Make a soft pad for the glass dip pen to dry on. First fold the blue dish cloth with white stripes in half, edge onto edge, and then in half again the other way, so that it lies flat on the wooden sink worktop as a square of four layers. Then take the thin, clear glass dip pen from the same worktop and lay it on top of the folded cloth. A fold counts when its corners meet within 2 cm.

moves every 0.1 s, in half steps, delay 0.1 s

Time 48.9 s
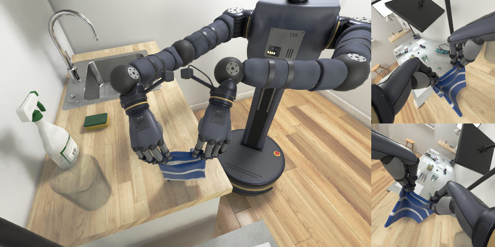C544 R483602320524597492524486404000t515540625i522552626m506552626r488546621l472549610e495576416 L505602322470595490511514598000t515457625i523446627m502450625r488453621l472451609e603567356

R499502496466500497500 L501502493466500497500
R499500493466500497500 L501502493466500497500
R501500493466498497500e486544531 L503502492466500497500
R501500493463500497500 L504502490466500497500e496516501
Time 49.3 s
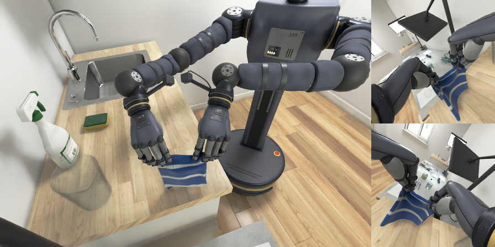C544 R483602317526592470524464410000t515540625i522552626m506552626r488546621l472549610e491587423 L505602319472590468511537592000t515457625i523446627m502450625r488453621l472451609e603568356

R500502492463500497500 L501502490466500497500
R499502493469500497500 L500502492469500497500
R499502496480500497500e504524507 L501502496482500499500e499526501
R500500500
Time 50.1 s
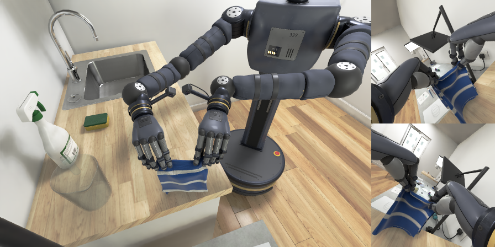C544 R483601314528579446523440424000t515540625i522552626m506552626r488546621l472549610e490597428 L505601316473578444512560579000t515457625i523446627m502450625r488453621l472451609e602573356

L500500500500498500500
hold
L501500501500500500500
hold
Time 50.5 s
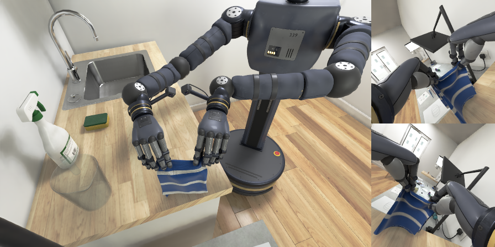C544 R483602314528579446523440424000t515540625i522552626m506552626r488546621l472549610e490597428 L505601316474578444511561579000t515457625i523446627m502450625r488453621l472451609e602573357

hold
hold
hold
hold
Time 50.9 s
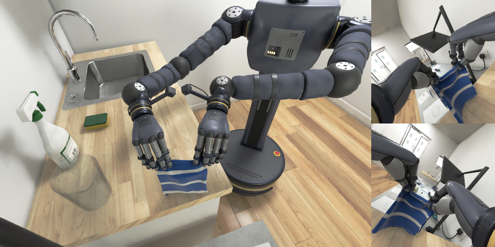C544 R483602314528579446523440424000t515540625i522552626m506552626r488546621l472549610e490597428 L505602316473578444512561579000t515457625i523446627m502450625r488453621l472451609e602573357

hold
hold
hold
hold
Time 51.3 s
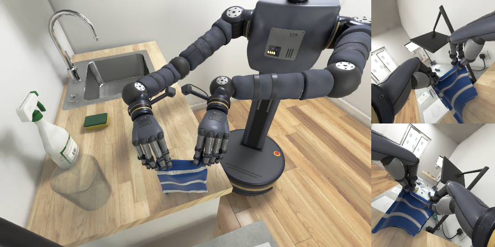C544 R483602314528579446523440424000t515540625i522552626m506552626r488546621l472549610e490597428 L505602316473578444512561579000t515457625i523446627m502450625r488453621l472451609e602573357

hold
hold
hold
hold
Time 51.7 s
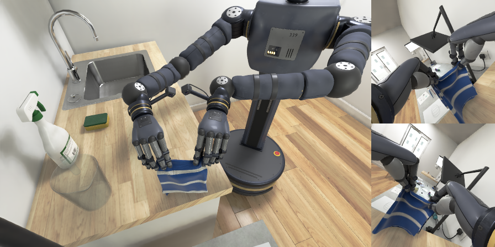C544 R483602314528579446523440424000t515540625i522552626m506552626r488546621l472549610e490597428 L505602316473578444512561579000t515457625i523446627m502450625r488453621l472451609e602573357

hold
hold
hold
R500500497486500500500 L503498497487500499500e503514500
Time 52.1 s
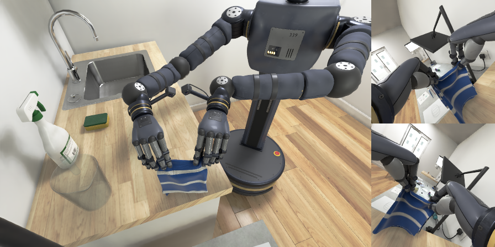C544 R483602314528579446523440424000t515540625i522552626m506552626r488546621l472549610e490597428 L505602316473578444512561579000t515457625i523446627m502450625r488453621l472451609e602573357

R500500494473500499500 L503500494475500497500e500530503
R500504494469500497500 L501502493470500499500
R499504496470500499500 L500504494470500499500e500532506
R500506500476500499500 L501508499475500497500
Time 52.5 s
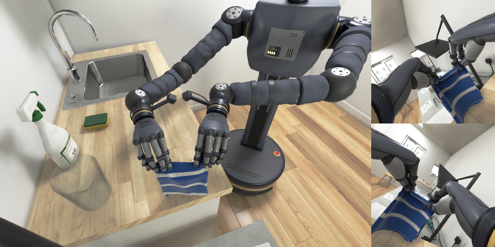C544 R483602312529567432522426436000t515540625i522552626m506552626r488546621l472549610e493603429 L505601314474567431512574566000t515457625i523446627m502450625r488453621l472451609e602578357

R500512506482500499500 L501514504482500499500e496528507
R499524518490500499500 L501524516489500500500e496540510
R497534528 L500534528e499548513
R496534538 L499534538500500500500e496544516
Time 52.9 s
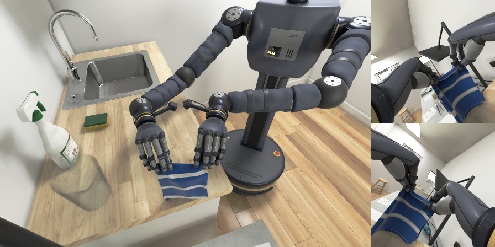C544 R483605314529560425521420444000t515540625i522552626m506552626r488546621l472549610e496610431 L505605316475559423513581557000t515457625i523446627m502450625r488453621l472451609e601585359

R496528544 L497528542503498500500
R496518552504500501500 L497518551506500500500
R495508559507500501500 L497508557507500501500
R496504561508498500500 L497504559507500501500t505461480i496526488m503510495
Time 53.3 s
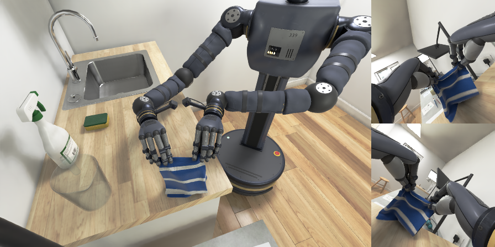C544 R482611324529561426522421443000t515540625i522552626m506552626r488546621l472549610e494617440 L504610326474561425513579560000t515457625i523446627m501450625r488453621l472451609e600592362

R495504559508498500500 L497504559507500499500
R496502555506500500500 L497504554507500499500t505458477i496528487m503511494
R496502547506500500500 L497502545506498500500t505461480i496526488m503510495
R497500528 L499500527t505458477i496528487m503511494
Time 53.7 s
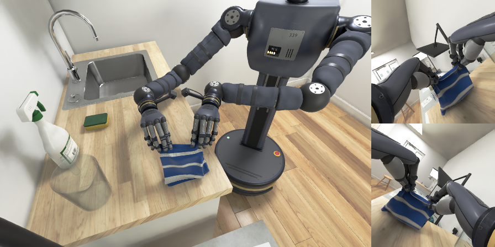C544 R482612337529565429522424439000t515540625i522552626m506552626r488546621l472549610e490619453 L503611339474565428513576564000t515457625i522446627m501450625r488453621l472451609e597594365

L501500507t506454474i496530486
hold
R500500500
Lm504512494
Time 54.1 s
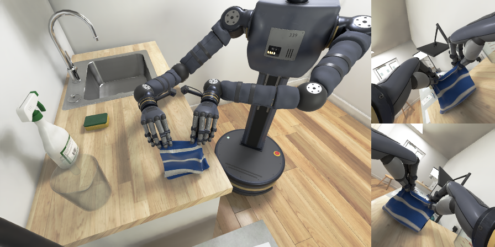C544 R482612339529565430522424438000t515540625i522552626m506552626r488546621l472549610e489619456 L503612341475565428512576564000t515457625i522446627m501450625r488453621l472451609e596595367

hold
hold
hold
hold
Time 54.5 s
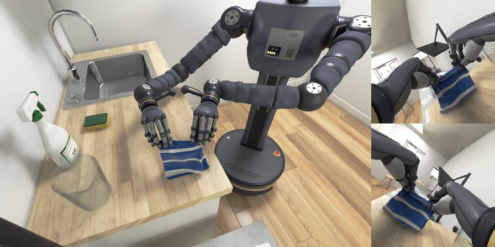C544 R482612339529565430522424438000t515540625i522552626m506552626r488546621l472549610e489619456 L503611341475565428513576564000t515457625i522446627m501450626r488453621l472451609e596595367

hold
hold
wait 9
R500514517511500500500 L503514514510500501500e500500500
R500528534521500501500 L503528531521500501500
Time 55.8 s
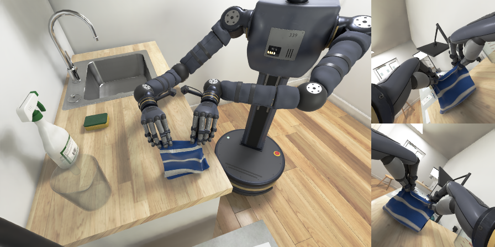C544 R482612340529566431522425438000t515540625i522552626m506552626r488546621l472549610e489619456 L503612341475566429512575565000t515457625i522446627m501450626r488453621l472451609e596595367

R500534542525500503500 L503534540527500501500
R502538544528500503500e475474543 L504538544527500501500
R502540544530500501500 L504540544528500503500
R502538544530500501500 L504540541528500503500
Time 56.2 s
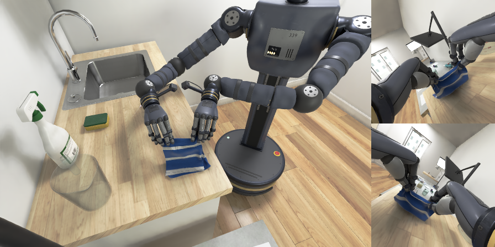C544 R482621349528579445523439424000t515540625i522552626m506552626r488546621l472549610e485615465 L504620351474578443512561578000t515457625i522446627m501450626r488453621l472451609e596598369

R502538544528500503500 L504538541528500503500e499506504
R502538544528500503500 L504538541528500500500e499500501
R502536538525500503500 L503534537524500501500e500508506
R499530533521500501500 L502530533518500501500e500506506
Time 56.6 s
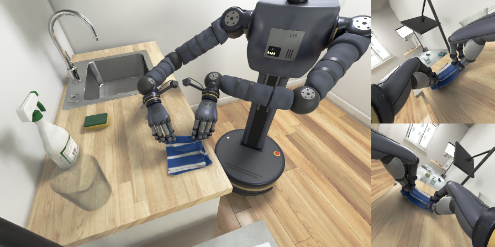C544 R482629359526589462523456413000t515540625i522552626m506552626r488546621l472549610e481611472 L504629361472588461511544589000t515456625i522446627m501450626r488453621l472451609e595601371

R499526530517498500500 L500526525516500501500e499498501
R499524524513500501500 L499524521514500500500e497498503
R499514516 L501514513
R499504507503500500500 L501504504
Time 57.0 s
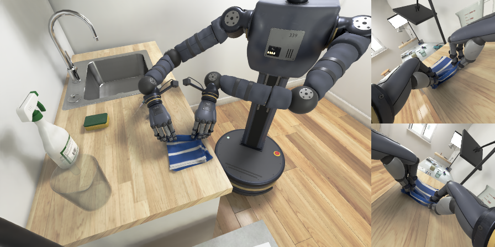C544 R482635365526592472524465409000t515540625i522552626m506552626r488546621l472549610e480609475 L504634366471591470510534593000t515456625i522445627m501450626r488453621l472451609e595602372

hold
hold
L500498506500508500500
L499494513500516500500
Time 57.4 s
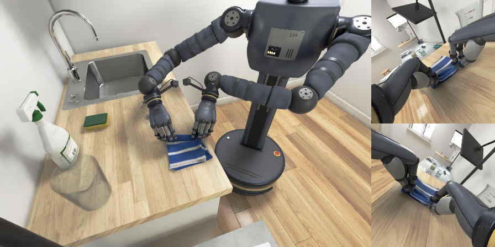C544 R482635365526592472524466409000t515540625i522552626m506552626r488546621l472549610e480608476 L504635367471591471511534593000t515456625i522445627m501450626r488453621l472451609e595602372

R500500500 L499490516500518500500
L497490517500518500500
L499490516500518500500
L499492516500518500500
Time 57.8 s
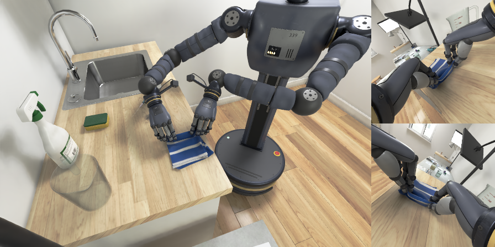C544 R482635365526592472524466409000t515540625i522552626m506552626r488546621l472549610e480608476 L503633371468591475524534591000t515456625i522445627m501450626r488453621l472451609e597602370

L500494511
L501498504500504500500t506458477i496528486m503511494
Lt506455474i496530485m504512493
hold
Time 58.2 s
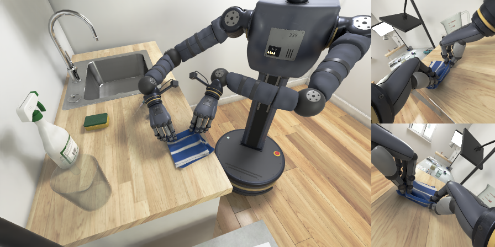C544 R482635365526592472524466409000t515540625i522552626m506552626r488546621l472549610e480608476 L503632372466591477530534589000t515456625i522445627m501450626r488453621l472451609e599602368

hold
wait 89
R501484487503500500500 L501486484499502501500
R501468473506500500500 L504474470496504501500
R503460466507500501500 L507468462494504500500
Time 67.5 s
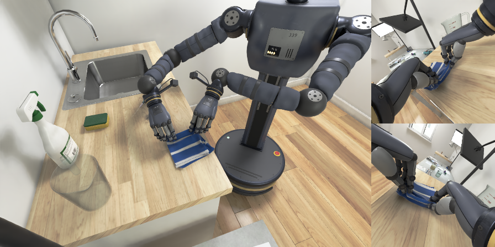C544 R482632363526593473524467409000t515541625i522552626m506552626r488546621l472549610e480608474 L503630370465591476531535589000t515454625i522444627m501449626r488453621l472451609e599601367

R504458465507500501500 L507468459494504500500t504464481i496528488m504510495e515476473
R504458465506500500500 L506468460494504500500t503471487i496524490m503508496e517472472
R501460465506500500500 L506470458494504500500t502478491i497520492m502507496e518464470
R501462459504500501500 L504468453496504501500e520456469
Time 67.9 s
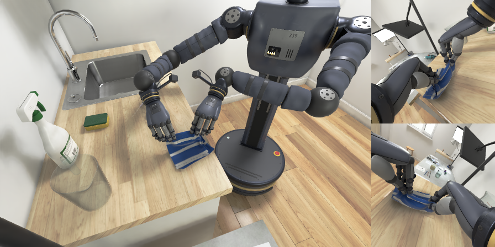C544 R483624356526594478524472407000t515541625i522552626m506552626r488546621l472549610e479605464 L504623362465590473533539586000t517455625i524444627m504448626r488453621l472451609e603596361

R503462452503500500500 L503466446496502501500m501507496e518460473
R501466448503500500500 L503468441496502501500t501476490i494520492m501508496
R500466446504500501500 L501468439t500478491i494519493m501507497
R501468445 L501468439499502501500
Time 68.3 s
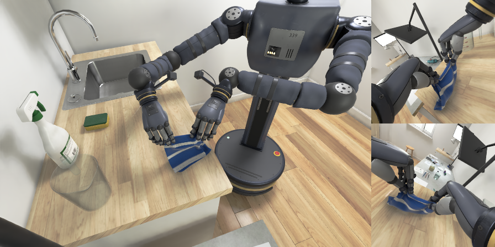C544 R483616345526595481524474406000t515541625i522552626m506552626r488546621l472549610e480600451 L505616349463588471535542584000t517455625i526444627m503449626r488453621l472451609e607588356

R500468443501500501500 L503466441496504501500
R500468443501500501500 L504468439t502475490i497521492m502508496
R500466443504502501500 L503468438497502500500t503471487i498524490m502509495e518474484
R500466446 L501468439496502501500t503467484i495525489m502510494
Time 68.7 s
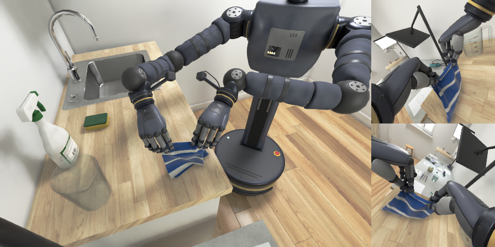C544 R483609333525595483524477406000t515541625i522552626m506552626r488546621l472549610e484594436 L505609335462588470536543582000t517455625i526446627m503449626r488453621l472451609e611585352

R500468446501500501500 L501468442496502501500t503463481i492524489m501511494
R500470449501500501500 L503470446t505460478i494528487m502513493
R500474455501500501500 L503474452497502500500t506457474i494530485m502514492
R500484475501500501500 L503484472
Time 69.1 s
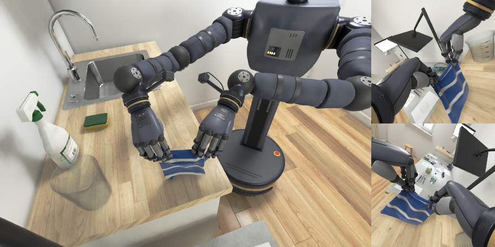C544 R483602321525596485524479405000t515541625i522552626m506552626r488546621l472549610e491583422 L505602323461587469537545581000t517455625i523444627m506447627r488453621l472451609e613580350

hold
Lt504460477i495529486m501514492
Lt503467484i496526489m502511494
Lt502475490i496521492m502509496
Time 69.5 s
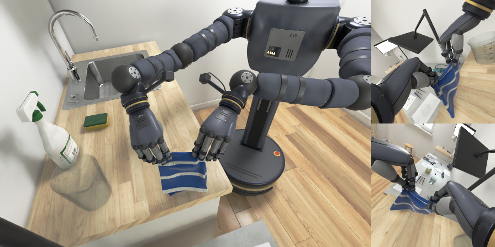C544 R483601319525596486524479405000t515541625i522552626m506552626r488546621l472549610e494579417 L505601321461587469538546580000t516454625i523444627m503448626r488453621l472451609e614579349

Lt502474488i496522491
Lt502469485i495523490m500511494
Lt500476490i492517493m500509495
L500500500t501475489i494518492
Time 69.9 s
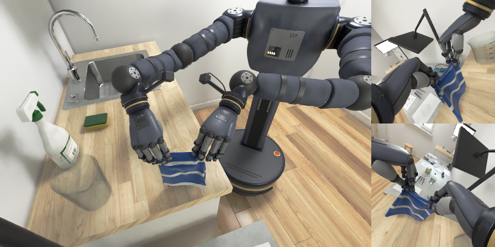C544 R483601319525596486524479405000t515541625i522552626m506552626r488546621l472549610e494579418 L505601321461587469538546580000t515454625i524446627m503448627r488453621l472451609e614579349

Lt504473488i497522491
Lt504469485i500526489m502511494
Lt504465482i499529488m502512494
Lt502466483i496527488m501511494
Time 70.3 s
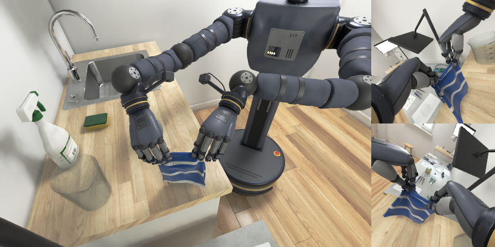C544 R483601319525596486524479405000t515541625i522552626m506552626r488546621l472549610e494579418 L505601320461587469538546580000t518455625i523443627m505449626r488453621l472451609e614579349

Lt500474488i496522491m499508495
Lt499477491i496520493m499507496
hold
Lt501473488i497523491m501508496
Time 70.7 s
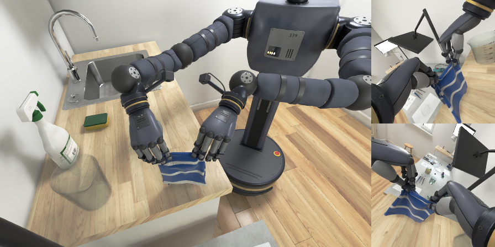C544 R483601319525596485524479405000t515541625i522552626m506552626r488546621l472549610e494579418 L505601321461587469538546580000t517455625i522443627m504449626r488453621l472451609e614579349

Lt501469485i497525490m501509495
Lt500475490i497521492m501507496
Lt500477491
Lt501472488i498522491m500508496
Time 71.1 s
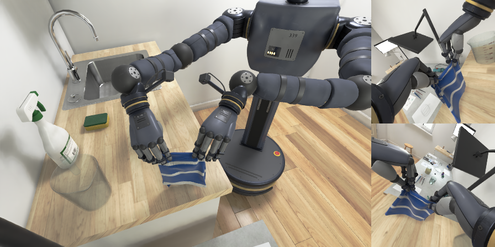C544 R483601319525596485524479405000t515541625i522552626m506552626r488546621l472549610e494579418 L505601321461587469538546580000t517456625i521444627m504450626r488453621l472451609e614579349

Lt502468485i499525490m500509495
Lt502464482i497527488m501510494
Lt500471487i497523491m501507496
Lt500475490i497521492m501506497
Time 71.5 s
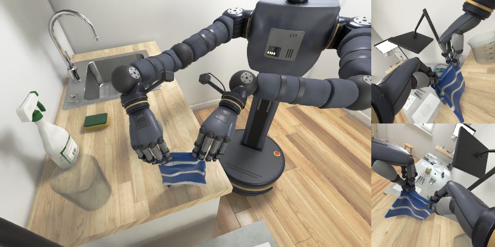C544 R483601319525596485524479405000t515541625i522552626m506552626r488546621l472549610e494579418 L505601320461587469538546580000t518455625i522444627m504450626r488453621l472451609e614579349

Lt500477491i497520493m500506497
hold
hold
Lt502473488i499522491m501506496
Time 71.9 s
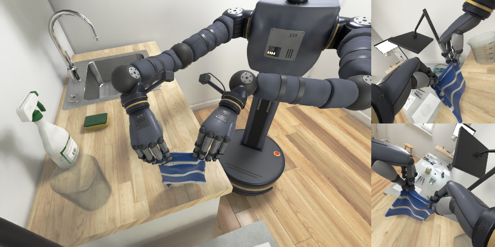C544 R483601319525596485524479405000t515541625i522552626m506552626r488546621l472549610e494579418 L505601321461587469538546580000t516456625i518444627m503451626r488453621l472451609e614579349

Lt503468485i501524490m502507496
Lt503464482i500526489m502508495
Lt500469486i496524490m501506497
Lt498476490i497520492m500504497
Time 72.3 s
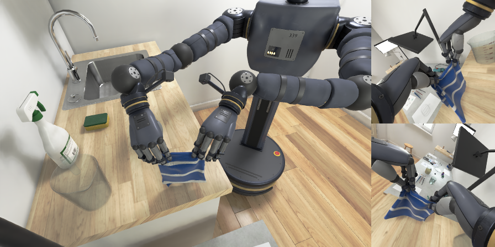C544 R483601319525596485524479405000t515541625i522552626m506552626r488546621l472549610e494579418 L505601320461587469538546580000t519455625i522444627m505452625r488453621l472451609e614579349

Lt499472487i497522491m500505497
Lt498474489i496521492
Lt498476490i494519492m500504498
Lt500475489i497521492
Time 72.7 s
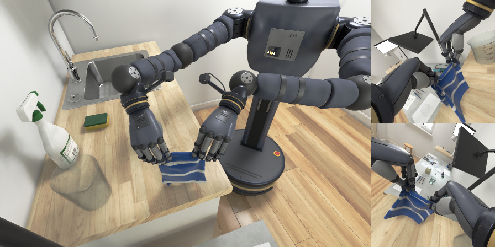C544 R483601319525596485524479405000t515541625i522552626m506552626r488546621l472549610e494579418 L505601321461587469538546580000t518455625i519444627m504452624r488453621l472451609e614579349

Lt501471487i502523491m500505497
Lt500469485i499524490
Lt497476490i494518493m501502499
Lt499475490i497521492m501503499
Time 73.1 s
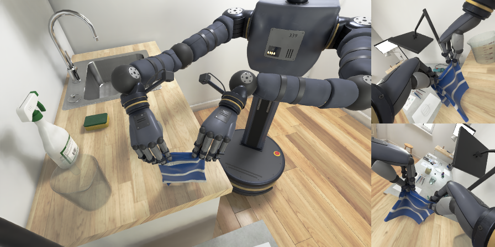C544 R483601319525596485524479405000t515541625i522552626m506552626r488546621l472549610e494579418 L505601321461587469538546580000t518455625i522444627m503454624r488453621l472451609e614579349

Lt500471487i498523491m501504498
Lt500466484i495525489m501506497
Lt498473489i494520492m500503498
Lt499474489
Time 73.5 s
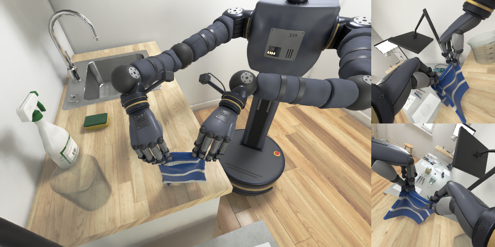C544 R483601319525596485524479405000t515541625i522552626m506552626r488546621l472549610e494579418 L505601320461587469538546580000t518455625i523444627m505453624r488453621l472451609e614579349

Lt500471487i497523491m500505498
Lt502467483i502526489m501505497
Lt502463481i500528488m501506497
Lt500464481i497527488
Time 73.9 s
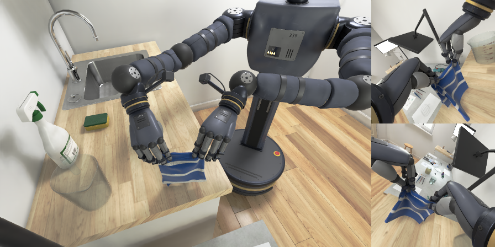C544 R483601319525596485524479405000t515541625i522552626m506552626r488546621l472549610e494579418 L505601320461587469538546580000t520456625i521444627m504454624r488453621l472451609e614579349

Lt500463481
hold
Lt498472488i497522491m501502499
hold
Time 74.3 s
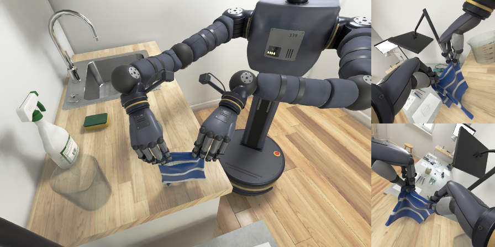C544 R483601319525596485524479405000t515541625i522552626m506552626r488546621l472549610e494579418 L505601320461587469538546580000t520455625i522444627m504455623r488453621l472451609e614579349

Lt499468485i497524490m501503498
Lt500465482i498527488m500505497
Lt501461479i497529487m500506496
Lt501458476i496531486m501507496
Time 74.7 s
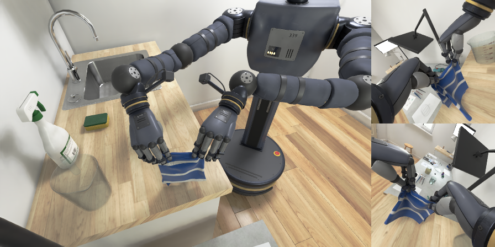C544 R483601319525596485524479405000t515541625i522552626m506552626r488546621l472549610e494579418 L505601320461587469538546580000t520455625i522444627m504455623r488453621l472451609e614579349

Lt502456474i496532484
hold
hold
hold
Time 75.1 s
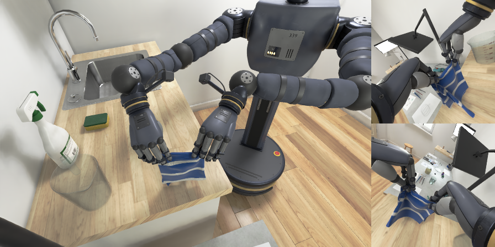C544 R483601319525596485524479405000t515541625i522552626m506552626r488546621l472549610e494579418 L505601320461587469538546580000t520455625i522443627m504457622r488453621l472451609e614579349

hold
hold
hold
hold
hold
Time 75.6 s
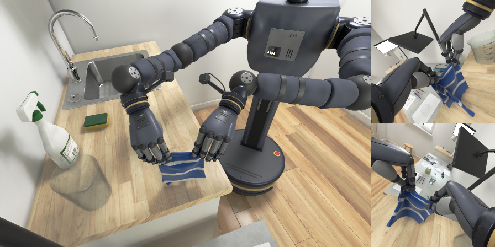C544 R483601319525596485524479405000t515541625i522552626m506552626r488546621l472549610e494579418 L505601320461587469538546580000t520455625i522443627m504457622r488453621l472451609e614579349

hold
R506500489487500499500 L507500487490500504500
R510500476473500499500 L513500476480500506500
R513500470467500499500 L515502470477500506500e521504490
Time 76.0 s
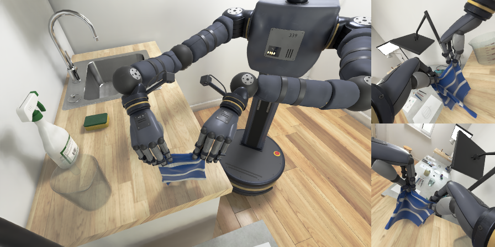C544 R484601317525594479524473407000t515541625i522552626m506552626r488546621l472549610e493581418 L506601318460584464537551578000t520455625i522443627m504457622r488453621l472451609e615580349

R513500470466500497500 L515500470477500506500
R513502473467500496500 L515500470475500506500
R513500473467500496500 L515502470475500506500
R514500472466500497500 L514502469477500506500
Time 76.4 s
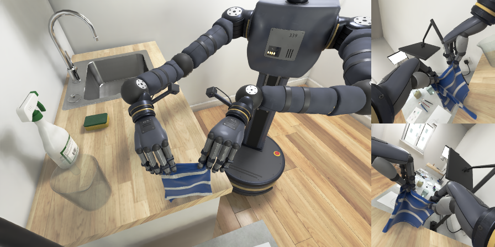C544 R487601310527586456523450416000t515541625i522552626m506552626r488546621l472549610e494590420 L509601311456574449534566567000t520455625i522443627m504457622r488453621l472451609e619582347

R514502472466500497500 L515502470477500506500
R513504470467500499500 L515502470476500507500
R513502470467500499500 L514502469476500507500t501460477i496530486m501504497
R513502473469500497500 L514502469477500506500t502457474i496532485m501505497e511508497
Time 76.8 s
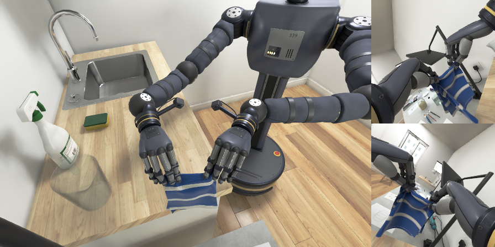C544 R489601302528572436523431432000t515541625i522552626m506552626r488546621l472549610e498598419 L512601304453562437531578554000t520455625i522444627m504457622r488453621l472451609e623585346

R511504475469500497500 L513500473479500504500
R507504484482500499500 L508500483486500503500t500463480i496528487m500504497
R501500496494500500500 Lt499470486i497524490m500502499
Lt498477491i497520493m500499500
